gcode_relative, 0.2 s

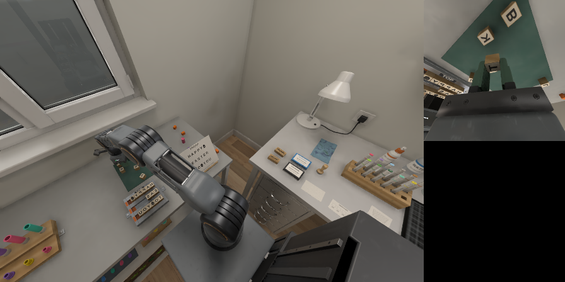R 634 153 74, 0 0 -100, 89 -46 0, 23. Base. Camera -3 113 742, 48 -45 -75, -69 -73 0

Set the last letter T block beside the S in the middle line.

G91 G1 X-22.0 Y4.0 Z4.0 A0.0 B0.5 C-14.6 S19.1
